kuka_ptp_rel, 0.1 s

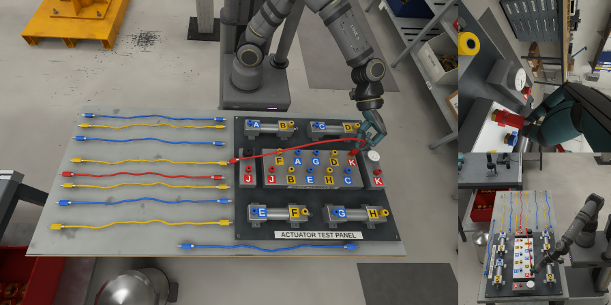R joints -78 15 -29 107 -61 26 30, 448 322 923, 56 -37 -74, 55 83 1, 0, tips 11 32 104, 14 46 105, 6 37 55. Torso joints 430. Base. Camera 755 -112 1482, -44 5 -89, 0 100 5

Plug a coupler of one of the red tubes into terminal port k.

; hold
